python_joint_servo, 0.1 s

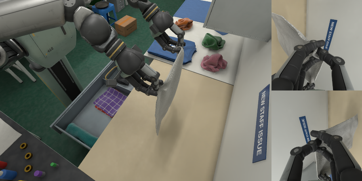R joints 133 22 -113 87 -61 -6 -22, 743 -103 1236, 78 3 -63, -63 5 -78, 0, tips 0 4 139, 23 -6 141, 0 19 150, -23 -4 141. L joints 140 19 -126 89 -52 1 -17, 741 109 1234, 77 -4 -64, 64 4 77, 0, tips 0 5 144, 23 10 141, 0 -11 149, -23 10 141. Torso joints 696. Base. Camera 832 -359 1592, -32 49 -81, 87 49 -4
right.servo_j([2.314, 0.380, -1.977, 1.518, -1.071, -0.103, -0.381])
right.gripper.move(0.000)
right.move_thumb(0.000, 0.004, 0.139)
right.move_index(0.023, -0.006, 0.141)
right.move_middle(0.000, 0.019, 0.150)
right.move_ring(-0.023, -0.004, 0.141)
left.servo_j([2.448, 0.325, -2.203, 1.558, -0.901, 0.012, -0.290])
left.gripper.move(0.000)
left.move_thumb(0.000, 0.005, 0.144)
left.move_index(0.023, 0.010, 0.141)
left.move_middle(0.000, -0.011, 0.149)
left.move_ring(-0.023, 0.010, 0.141)
torso.move(0.696)
base.move(0.000, 0.000, 0.000)

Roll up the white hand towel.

right.servo_j([2.294, 0.349, -1.993, 1.462, -1.056, -0.116, -0.409])
right.move_thumb(0.000, 0.014, 0.132)
right.move_middle(0.000, -0.005, 0.141)
left.servo_j([2.421, 0.306, -2.214, 1.503, -0.884, 0.010, -0.321])
left.move_thumb(0.000, -0.016, 0.130)
left.move_index(0.023, 0.011, 0.140)
left.move_middle(0.000, 0.011, 0.140)
left.move_ring(-0.023, 0.011, 0.140)
